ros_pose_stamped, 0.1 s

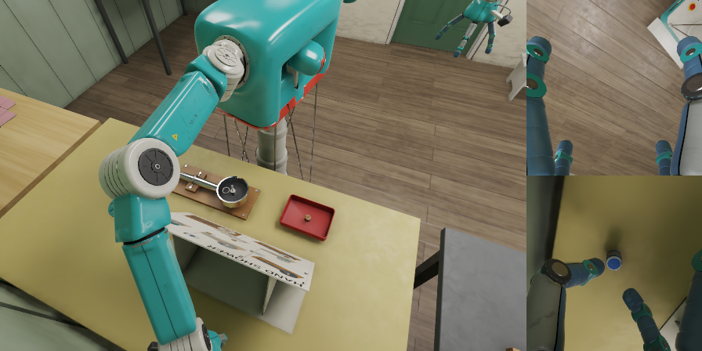R 324 -718 57, 0 0 -100, 22 98 0, 28, tips 0 -21 124, 94 0 110, 0 21 123, -96 0 109. L 466 371 326, -1 0 -100, 0 -100 0, 126, tips 0 73 123, 73 0 123, 0 -73 123, -73 0 123. Base. Camera 458 -671 792, -36 47 -81, 81 58 -2
right_pose: {position: {x: 0.3238, y: -0.7184, z: 0.0573}, orientation: {x: 0.111, y: 0.994, z: -0.002, w: 0.002}}
right_gripper: {position: 0.0283}
right_thumb: {thumb_x: 0.0000, thumb_y: -0.0211, thumb_z: 0.1236}
right_index: {index_x: 0.0943, index_y: 0.0000, index_z: 0.1103}
right_middle: {middle_x: 0.0000, middle_y: 0.0206, middle_z: 0.1228}
right_ring: {ring_x: -0.0960, ring_y: 0.0000, ring_z: 0.1088}
left_pose: {position: {x: 0.4663, y: 0.3709, z: 0.3260}, orientation: {x: -1.000, y: -0.002, z: 0.003, w: 0.000}}
left_gripper: {position: 0.1261}
left_thumb: {thumb_x: 0.0000, thumb_y: 0.0727, thumb_z: 0.1231}
left_index: {index_x: 0.0728, index_y: 0.0000, index_z: 0.1231}
left_middle: {middle_x: 0.0000, middle_y: -0.0728, middle_z: 0.1231}
left_ring: {ring_x: -0.0728, ring_y: 0.0000, ring_z: 0.1231}
base: {forward: 0.0000, left: 0.0000, turn_left: 0.000}

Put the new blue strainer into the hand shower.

right_pose: {position: {x: 0.3256, y: -0.7184, z: 0.0381}, orientation: {x: 0.112, y: 0.994, z: -0.003, w: 0.003}}
right_gripper: {position: 0.0287}
right_thumb: {thumb_x: 0.0000, thumb_y: -0.0206, thumb_z: 0.1236}
right_index: {index_x: 0.0964, index_y: 0.0000, index_z: 0.1086}
right_middle: {middle_x: 0.0000, middle_y: 0.0207, middle_z: 0.1227}
right_ring: {ring_x: -0.0960, ring_y: 0.0000, ring_z: 0.1089}
left_pose: {position: {x: 0.4665, y: 0.3709, z: 0.3258}, orientation: {x: -1.000, y: -0.002, z: 0.003, w: 0.000}}
base: {forward: 0.0001, left: 0.0000, turn_left: 0.000}
